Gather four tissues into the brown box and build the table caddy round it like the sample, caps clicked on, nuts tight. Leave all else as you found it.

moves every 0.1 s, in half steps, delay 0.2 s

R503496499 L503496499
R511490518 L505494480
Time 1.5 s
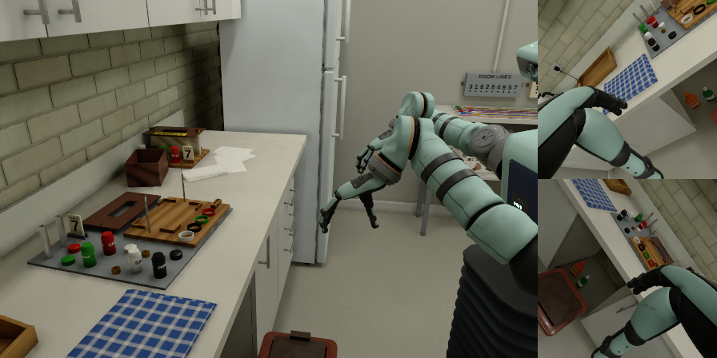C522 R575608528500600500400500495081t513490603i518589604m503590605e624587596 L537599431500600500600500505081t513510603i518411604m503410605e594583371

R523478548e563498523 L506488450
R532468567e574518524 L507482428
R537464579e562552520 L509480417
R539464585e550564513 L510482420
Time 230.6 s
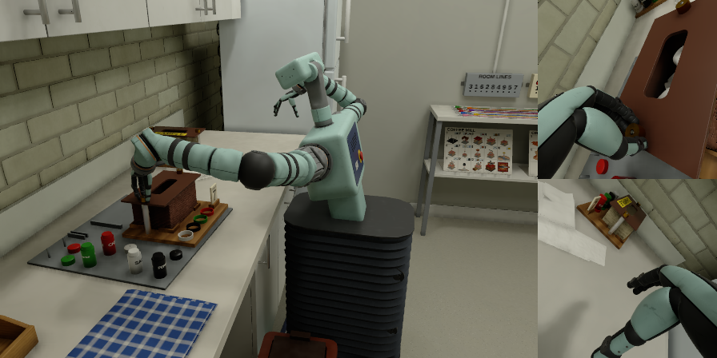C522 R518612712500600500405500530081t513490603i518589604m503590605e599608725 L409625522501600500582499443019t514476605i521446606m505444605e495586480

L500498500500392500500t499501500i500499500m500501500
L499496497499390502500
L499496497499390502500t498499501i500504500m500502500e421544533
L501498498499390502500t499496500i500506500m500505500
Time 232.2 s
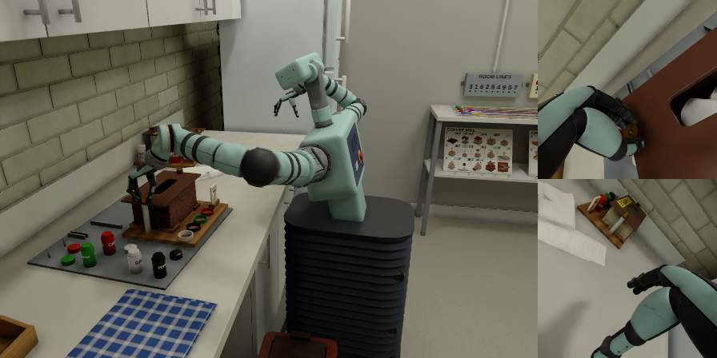C522 R518612712500600500405500530081t513490603i518589604m503590605e599609725 L409625523501600499597499476013t513473604i520449605m505447605e495586480

L500494500502602501500
L500494500502564501500
hold
hold
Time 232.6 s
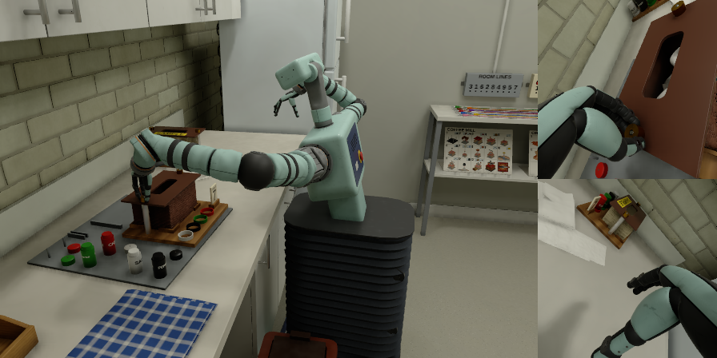C522 R518612712500600500405500530081t513490603i518589604m503590605e599609725 L408625523500600500554500416013t514474604i520449605m505448604e488592482

hold
L502494501500504500500t500486496i499507498m500505498
L502494501500498500500t500495499i500502499m500502499
L502494501498458499500t500501500i500499500m500499500
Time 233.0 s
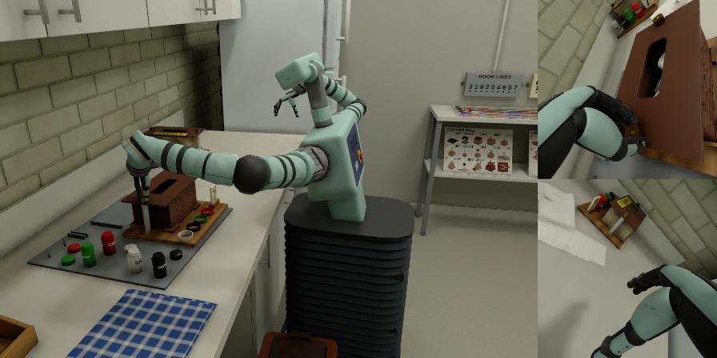C522 R518612712500600500405500530081t513490603i518589604m503590605e599609725 L408625523500600501550501414013t514474604i520449605m505448604e487592482

L504496500498414499500t500501500i499498500
L504496500497394501500t500501500i499498500m500498500
L503496502499392502500t500502500i500498500m500498500
L502498501500392500500i500498500m500497500
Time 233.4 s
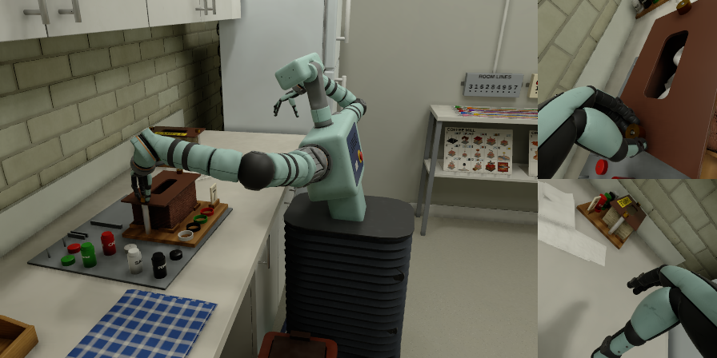C522 R518612712500600500405500530081t513490603i518589604m503590605e599609725 L409625523501600500582499442018t514477604i521446606m505446605e494586480

L501498498500392500500t500500499i500499500m500500499
L501498498499390502500t500499500
L501498498499390502500t499497500i500504500m500499500e422544531
L500498500500390500500t499496501i500506500
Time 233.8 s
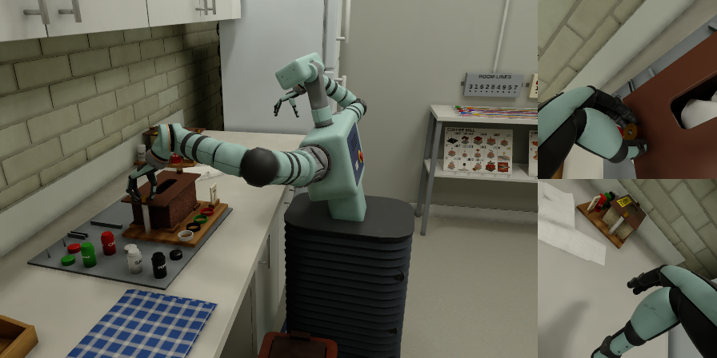C522 R518612712500600500405500530081t513490603i518589604m503590605e599609725 L409625523501600501598499521021t514477604i520445605m505444605e488591482

L502496501498398499500t499496500
L502496501496436500500t499498500i499500500
L503496499496482500500t501494498i498505498m500503499
L504498498500538500500t502487495i498508497m500506498e523498481
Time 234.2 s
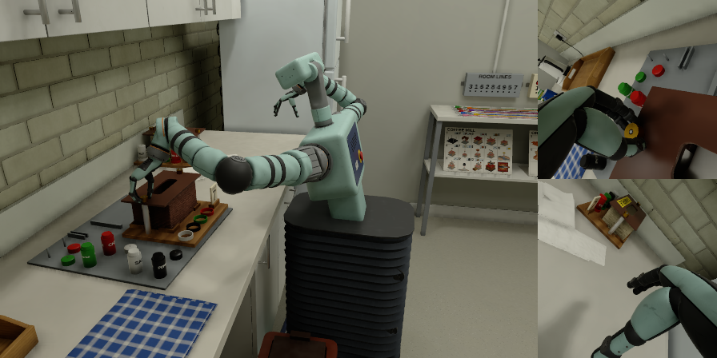C522 R517612712500600500405500530081t513490603i518589604m503590605e599608725 L408625523500600501556499583017t512475605i521448606m506442605e474595491

L505498496501586498500t503482493i498512496m499508497
L505496496500606500500
L503496499500612500500m500506498
L503496499500612500500t500484494
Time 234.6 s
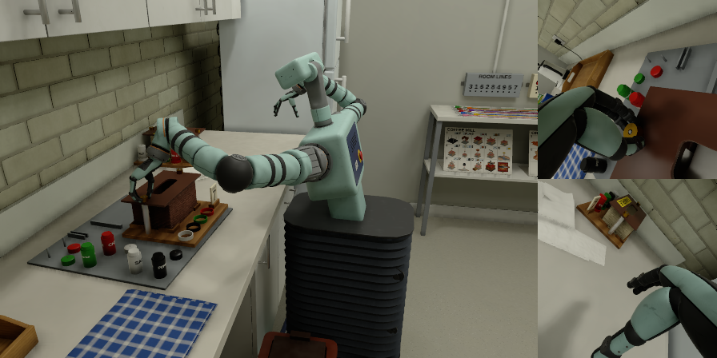C522 R518612712500600500405500530081t513490603i518589604m503590605e599608725 L409625523501600501582499557013t514472604i521448606m505445604e484592484

L501496498502612501500
L501496498502610501500
L499496497501610503500
L498494499502610501500
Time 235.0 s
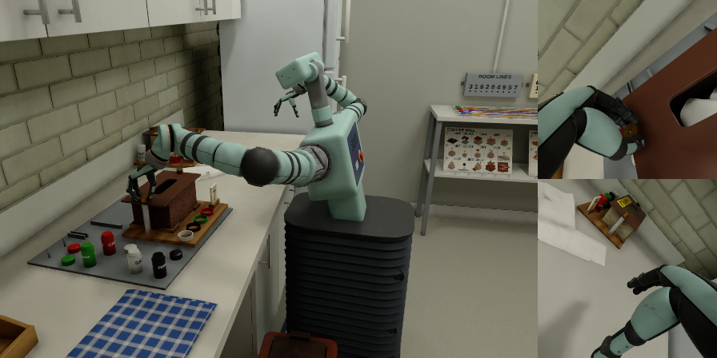C522 R518612712500600500405500530081t513490603i518589604m503590605e599608725 L409625523502600499597498477013t514472604i521449605m505445604e495586480

L498494499502602501500t500488496i498508498m500504499
L498494499503566502500t500495499i499502499m500501500
L500494500502520501500t499500500i500499500m500499500
L502496501500462500500t499500500i500499500m500498500
